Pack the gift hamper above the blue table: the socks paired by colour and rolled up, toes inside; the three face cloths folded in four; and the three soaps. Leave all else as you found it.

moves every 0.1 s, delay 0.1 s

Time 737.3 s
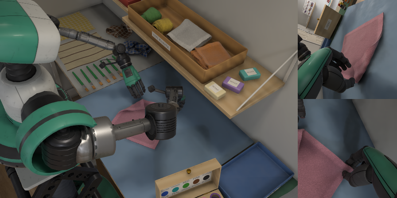C549 R530762463494599487529514595000t516543622i520557625m504556624r487553621l473555609e512668374 L488753481533594497474512596026t515473624i521433625m504432625r488432621l472429609e395673500

L505499497500486509500t500501500i500501500m500502500r500501500
L505499497501485509500t500497500i500502500m500501500r500501500
L506500496501486509500t500501501i500500501r500501500l500501500
L506500496500486509500t500498500i500501500
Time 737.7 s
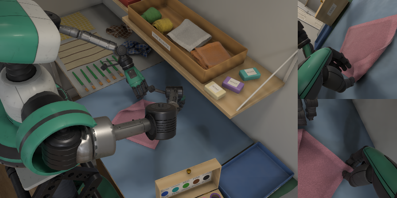C549 R530763463494599487529514595000t516543622i520557625m504556624r487553621l473555609e512668374 L490753480518598504451506587023t515471624i521434625m504433625r488433621l472431609e398670501

L506501496500486508500t500493498i500504499m500502500r500501500l500501500
L506502497501486508500t500501500i500501500
L507502497501486509500t500502500r500502500l500501500e515489500
L508502497500486509500t500500501i500501500m499500500r500501500
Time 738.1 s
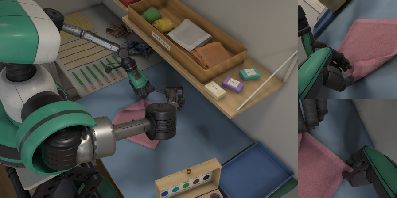C549 R530762463494599488529514595000t516543622i520557625m504556624r487553621l473555609e512668374 L493754479505600507434498575020t515470624i521436625m504435625r488434621l472432609e403667501

L508503497501486509500t500502500i500501500m500499500r500501500l500501500
L506503497501488507500t500497499i500502499m500501500
L504502498500491505500t500501500i500499500
L501501499
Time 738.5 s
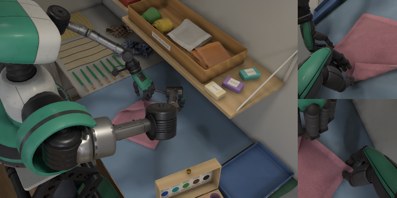C549 R530763463494599488529514595000t516543622i520557625m504556624r487553621l473555609e512668374 L495755478493600507423490563018t515469624i521437625m504435625r488435621l472433609e408664500

L501499499500499501500
L500499500
hold
L500500500
L502502496500501499500
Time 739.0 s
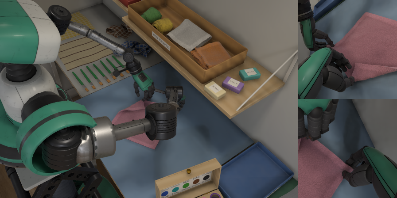C549 R530763463494599488529514595000t516543622i520557625m504556624r487553621l473555609e512668374 L495755478492599507422489562020t515471624i521436625m504436625r488435621l472433609e409664500

L503505491499503499500m500499500l501501500
L505508486498505498500t500496499i500502499m500501500
L506510484497506497500t500499500i500501500r500501500l500501500
L506510484497506497500t500497499i500501500m500501500
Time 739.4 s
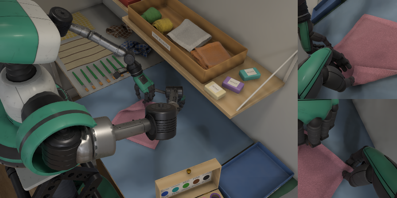C549 R530763463494599487529514595000t516543622i520557625m504556624r487553621l473555609e512668374 L497758474494600505426492566018t515469624i521437625m504436625r488435621l473433609e411668498

L506509487498506497500t500501501i500500501
L504509490498507497500t500498500i500501500
L502509493497506497500t500501501i500499500
L501509496498504498500
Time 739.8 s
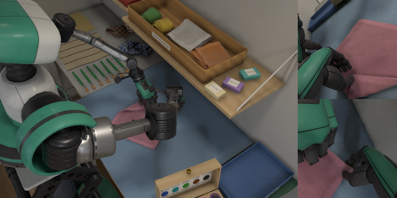C549 R530763463494599488529514595000t516543622i520557625m504556624r487553621l473555609e512668374 L499762469499600502432498573016t515468624i521437625m504437625r488436621l472434609e413673496

L500508499499503499500t500502500i500499500
L500507500t500501500e504502497
L500508500500500500500
L501505500
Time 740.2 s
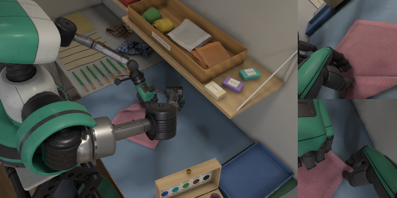C549 R530763463494599487529514595000t516543622i520557625m504556624r487553621l473555609e512668374 L499765468500600500435500576018t515470624i521436625m504437625r488436621l472434609e414675494

L499504499
L499502500
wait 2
Lt500503500i500498500m500497500r500497500l500498500
L498502501t500504500
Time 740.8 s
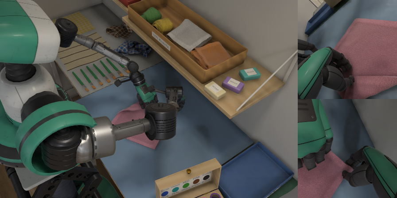C549 R530762463494599488529514595000t516543622i520557625m504556624r487553621l473555609e512668374 L499766468500600500434500575019t515470624i521436625m504436625r488436621l472434609e414675494

L498501502t501507500i500496500m500496500r500496500l500496500
L497501503
L497501503t501510501i500495500m500496500r500496500l500495500
L497501503t500509501
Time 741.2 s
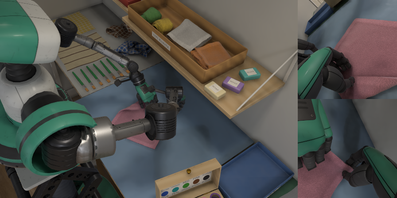C549 R530763463494599488529514595000t516543622i520557625m504556624r487553621l473555609e512668374 L499766469500600500434500575026t515473624i521433625m504432625r488432621l472430609e414675494

L497501503t500512501i500495501m500495501r500495500l500495500
L497501503t500511500i500497500
L497501503t500512500i500495500m500495500r500495500l500496500
L497502503t501511501
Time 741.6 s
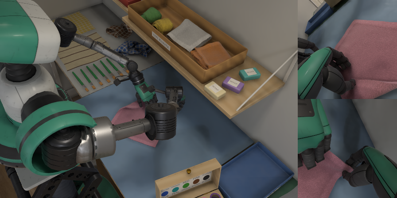C549 R530763463494599488529514595000t516543622i520557625m504556624r487553621l473555609e512668374 L498766469500600500434500575037t515480624i521428625m504428625r488427621l472424609e413675495

L497502503t501512501i500495500m500495500r500496500l500496500
L496501503
L496501503t500511500i500495500m500495500r500496500l500496500
L497502503i500497500
